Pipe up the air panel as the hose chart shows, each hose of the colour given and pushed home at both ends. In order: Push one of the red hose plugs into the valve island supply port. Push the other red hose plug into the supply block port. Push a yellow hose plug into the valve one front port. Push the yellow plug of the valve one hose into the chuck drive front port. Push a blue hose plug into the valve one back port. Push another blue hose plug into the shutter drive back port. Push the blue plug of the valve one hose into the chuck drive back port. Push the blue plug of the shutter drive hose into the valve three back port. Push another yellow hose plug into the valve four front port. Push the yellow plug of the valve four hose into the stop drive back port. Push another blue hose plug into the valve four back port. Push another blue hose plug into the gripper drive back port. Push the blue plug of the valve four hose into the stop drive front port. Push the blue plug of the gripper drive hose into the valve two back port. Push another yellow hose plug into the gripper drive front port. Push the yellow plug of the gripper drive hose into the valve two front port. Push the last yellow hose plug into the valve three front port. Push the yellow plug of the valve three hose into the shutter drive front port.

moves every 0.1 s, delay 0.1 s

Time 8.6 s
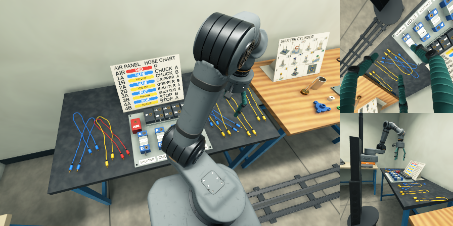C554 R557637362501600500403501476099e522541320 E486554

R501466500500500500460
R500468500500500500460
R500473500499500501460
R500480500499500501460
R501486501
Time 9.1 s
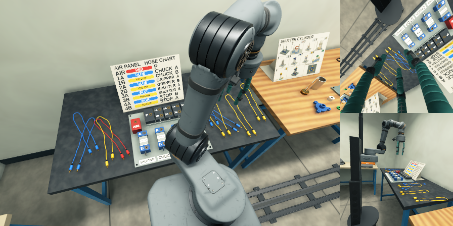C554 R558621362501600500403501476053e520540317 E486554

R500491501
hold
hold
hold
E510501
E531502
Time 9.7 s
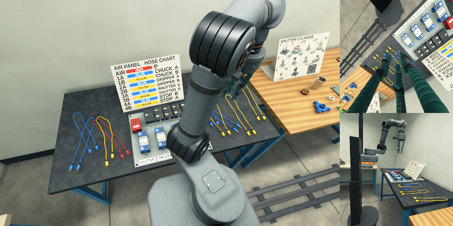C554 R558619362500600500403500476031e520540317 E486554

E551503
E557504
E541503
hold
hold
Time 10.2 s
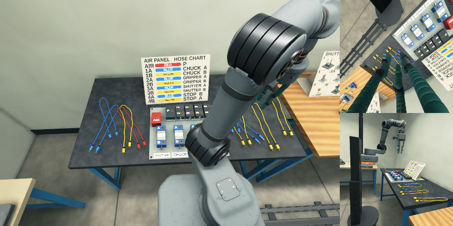C555 R585619346500600500400500499031e539539310 E499555

hold
hold
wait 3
R500503500e499503500
R500508500e499509500
R500514500e499515500
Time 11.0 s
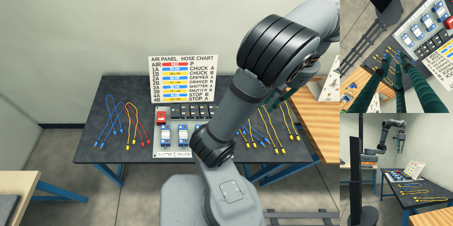C555 R587619344500600500400500500031e540540309 E500555

R500519500e499519500
R500524500e500520500
R500525500e500520500
R500522500e499520499
R500521500e499520499
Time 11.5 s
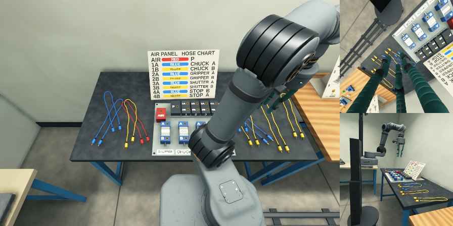C555 R587621344500600500400500500031e540541310 E500555

R500520500e499520499
R500520500e499520500
R500519500e499520500
R500519500e500520499
R500520500e500521499
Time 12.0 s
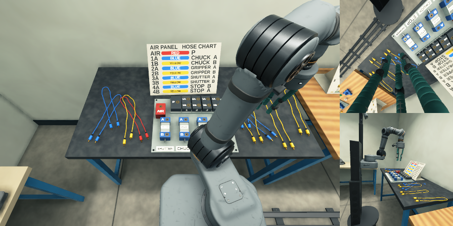C555 R587621344500600500400500500031e540541309 E500555

R501521500e499521500
R500520500e500520500
R499519500e500520499
R500521500e499521500
R500521500e500521500
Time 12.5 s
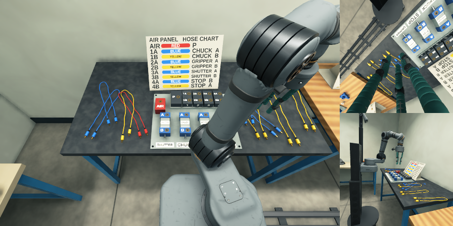C555 R587620344500600500400500501031e540541310 E500555

R500521500e500521500
R501520500e499521500
R500516500e499520499
R500510500e499515499
Re499507499
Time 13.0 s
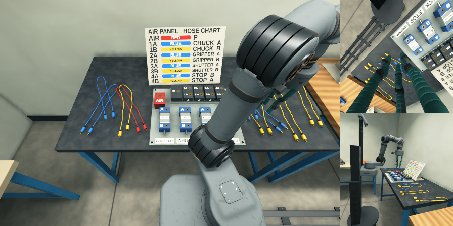C555 R587619344500600500400500500031e540540309 E500555

hold
hold
hold
hold
R500505500
R500509500
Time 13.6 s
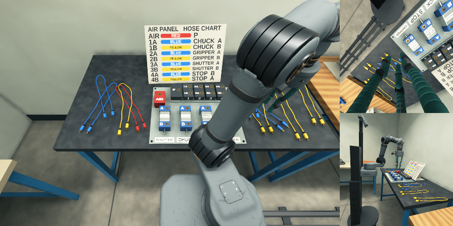C555 R587619344500600500400500500031e540540309 E500555

R500510500
R500508500
hold
R500501500
hold
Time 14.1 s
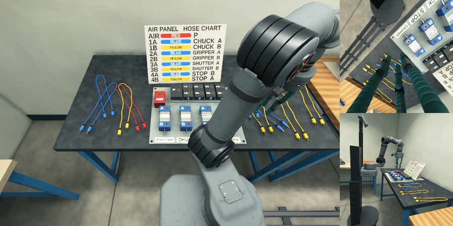C555 R587623344500600500400500500031e540540310 E500555

hold
B500504500
B500513500
B500522500
R497500500 B500521500
hold
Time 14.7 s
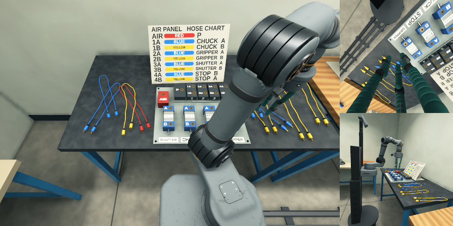C555 R588623344500600500400500500031e541540310 E500555

hold
hold
hold
hold
hold
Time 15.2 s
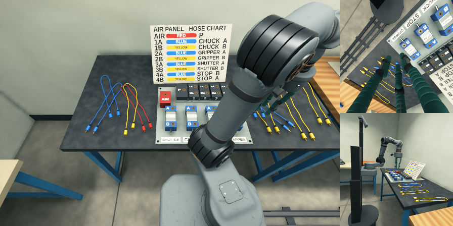C555 R587623344500600500400500500031e540540310 E500555

hold
R491500501501505500500
R479501501502511499500
R467501501502516497500
R458501502503521497500
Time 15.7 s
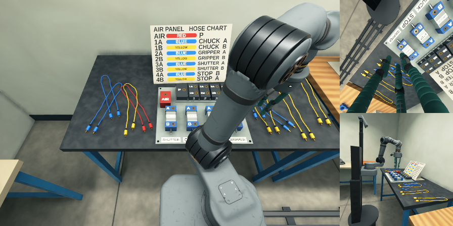C555 R579623345502600502401502515031e533539306 E500555

R449502504503526497500
R443502504503530496500
R440502503503532495500
R439502503503532495500
R439502503502532494500
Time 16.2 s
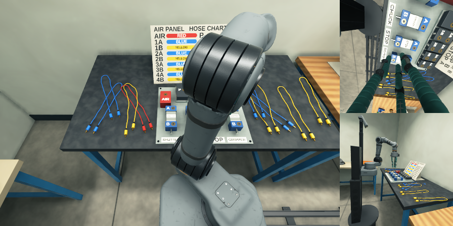C555 R549625347513599505424507565031e513538292 E500555

R440503504501532494500
R439503504500532495500
R438503504500532495500
R438503504500532494500
R438503504499532495500
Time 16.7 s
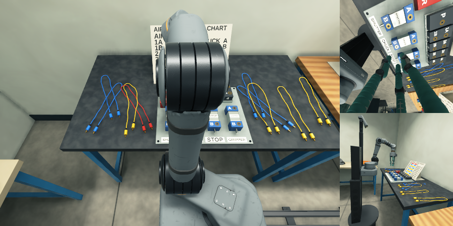C555 R515626349525596493475513596031e502540298 E500555

R438503504498532495500
R439506505497532496500
R443518505497532496500
R451530504496532497500
R465539503496527498500
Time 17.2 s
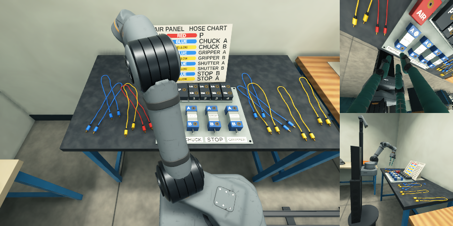C555 R483633351525593472535518592031e487552319 E500555

R479543503497522499500e488529524
R487540502499517500500
R490533501499514501500
R493524502499510501500
R496517503500507501500
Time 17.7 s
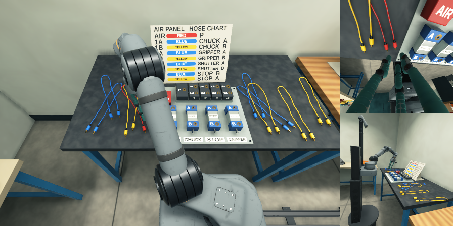C555 R475652352518590461561521576031e482565329 E500555

R498508502
R499502500
R500500500500501500500
hold
R500500501500500500500
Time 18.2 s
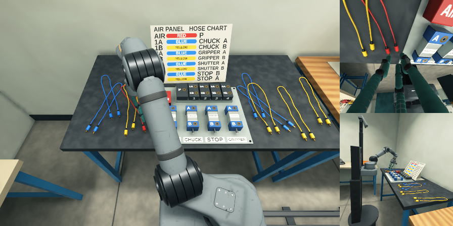C555 R474655352516591461564521574031e482566330 E500555

R500501500
R500503500496500499500
R501507501491500497500
R502511503487500495500
R502513503484500494500
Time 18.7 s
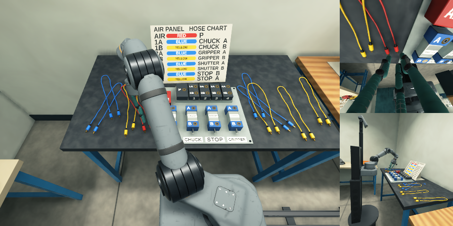C555 R474657353520585450565527571031e481573339 E500555

R502514502484500494500
R502513502487500495500
R501512501492501497500
R500511500496501499500
R500507499
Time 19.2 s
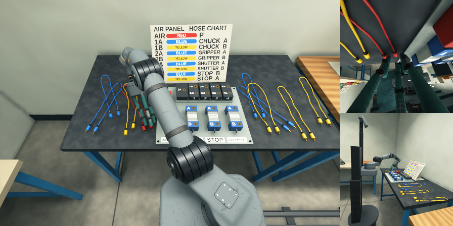C555 R475664353526571434567535565031e480591353 E500555

hold
hold
hold
R500501500
R499502500
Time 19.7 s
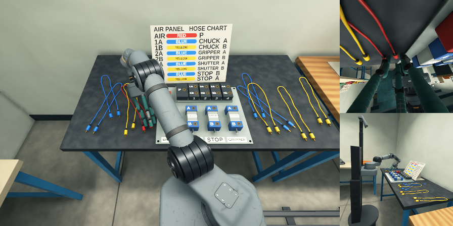C555 R475665353526571434567536565031e480591353 E500555

R499503500
R500504501
R500504501
R500500500
hold
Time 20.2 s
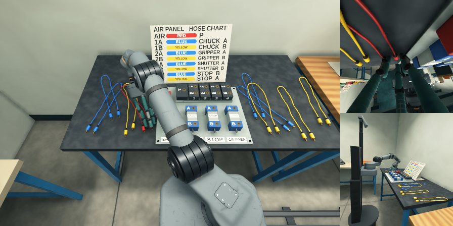C555 R475666354526571434567536565031e480592353 E500555

hold
hold
hold
hold
R500505500500500499469
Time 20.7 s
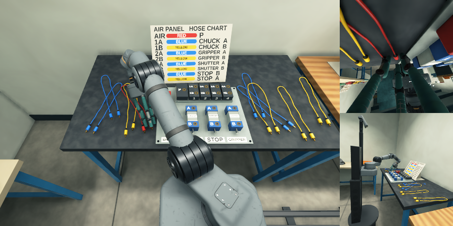C555 R475666353526571434567536565031e480592353 E500555

R501509499
R501510499
hold
hold
hold
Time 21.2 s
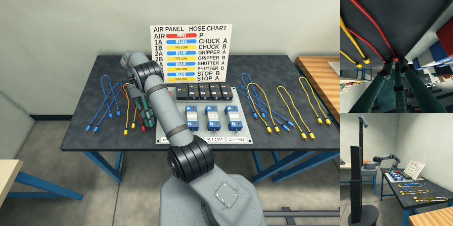C555 R475667354526571435568535565017e480593353 E500555

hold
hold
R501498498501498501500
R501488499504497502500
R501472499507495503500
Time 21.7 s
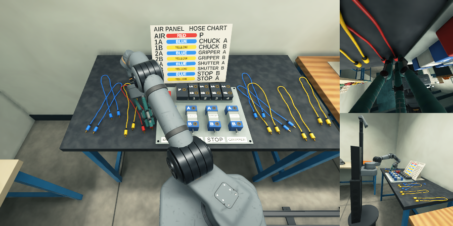C555 R475664353526573437566534567016e480588350 E500555

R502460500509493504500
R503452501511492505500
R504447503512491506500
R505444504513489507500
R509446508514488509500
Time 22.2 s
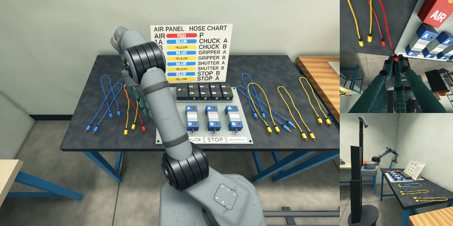C555 R477639355525588459551524583018e484561333 E500555

R519459518516485512500
R529474529518483515500
R535487537519483518500
R537494541519483520500
R538497542518483521500
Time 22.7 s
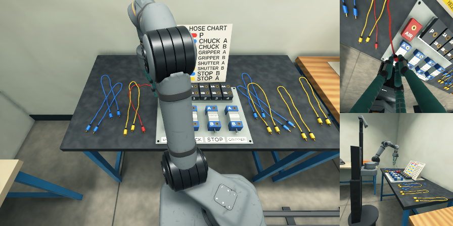C555 R492626370502600496518504598016e502545316 E500555

R538497543517483522500
R538497543515483524500
R537500543513483525500e546507529
R535510540512483525500
R529521535510484525500
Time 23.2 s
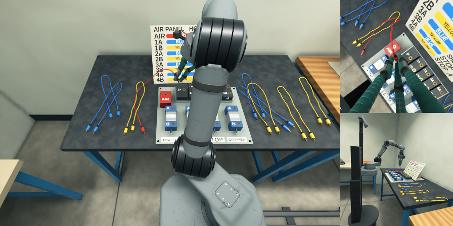C555 R512627392458590514490480597015e526547327 E500555

R519532524508488521500
R509540512506491516500
R502538504504494511500
R500532502502496508500
R501524502501497505500
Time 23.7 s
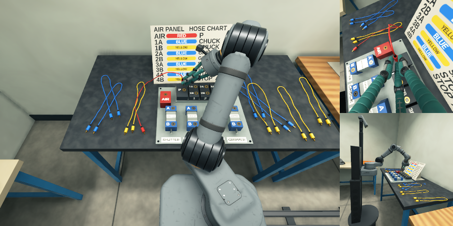C555 R518645399433573513481466592015e545560345 E500555

R501516501501497504500
R500508500
hold
hold
hold
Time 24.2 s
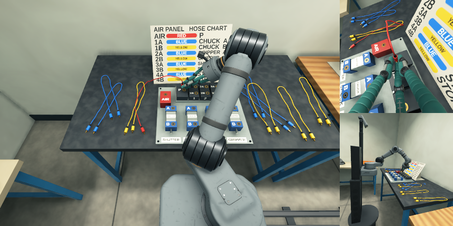C555 R518650400430571512480465591015e548564348 E500555

hold
hold
hold
R505499500500500502500
R509498501500500503500
R507500501
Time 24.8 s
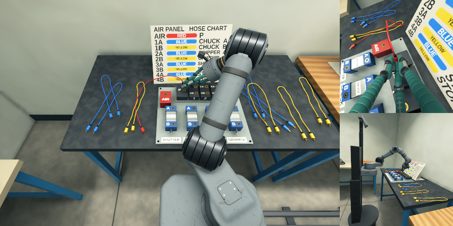C555 R520649400429570512480465591015e550564348 E500555

R501503500500500501500
R498505500
R498505500
R500505500
R501504500
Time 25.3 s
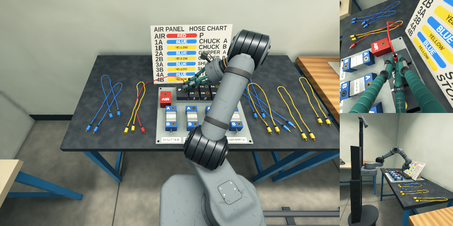C555 R520651400428569512481464591015e550566349 E500555

R502503499
R504503499
R504503499
hold
hold
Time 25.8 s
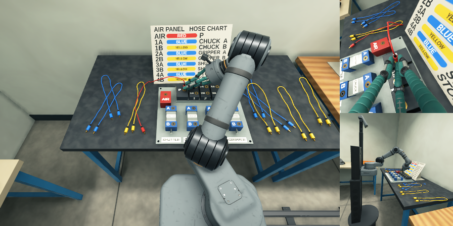C555 R521652400427568512482464591016e551566350 E500555

hold
R502502499497500488500
R501501499495499476500
R499500499495499469500
R499500499494499467500
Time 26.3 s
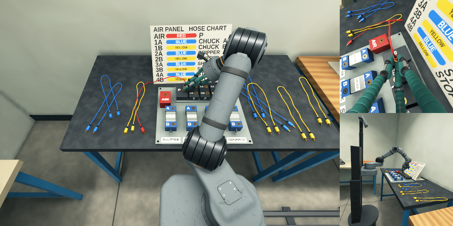C555 R521652400444582509474473593016e539560346 E500555

R500500499494499468500
R501501499495500474500
R502504499498500488500
R502509499501500502500
R503512499
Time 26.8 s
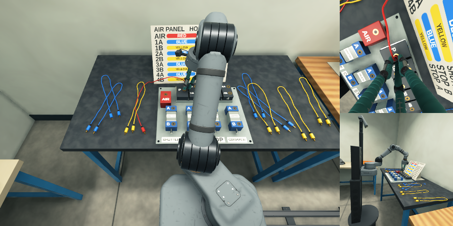C555 R521651400480598503466490594016e527557344 E500555

R502513499499500502500
R501513499
hold
R501509499
R501506499
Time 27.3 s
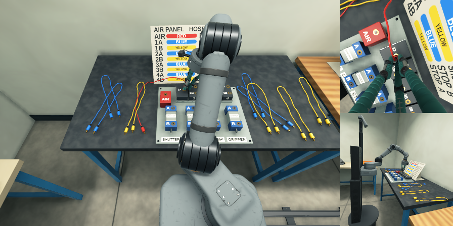C555 R520651401474597505467487594016e528557345 E500555

R501505499
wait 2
R501504499
hold
R501506499
R501510499
R501513499
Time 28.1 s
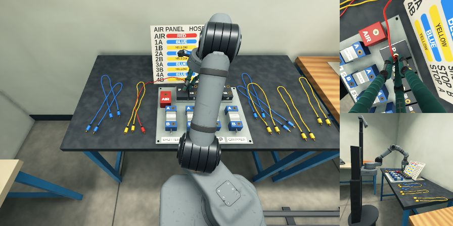C555 R520651400475597504467487594016e528557344 E500555

R501515499
R501516499
R502511499
R502506499
R502501499
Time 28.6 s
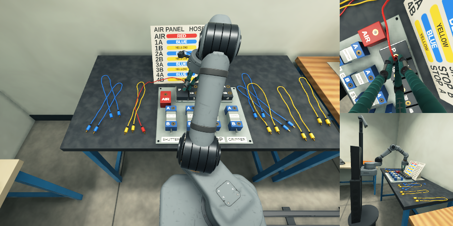C555 R520653401474597505467487594016e528558345 E500555

R502500499
hold
hold
hold
R502500499499500499510
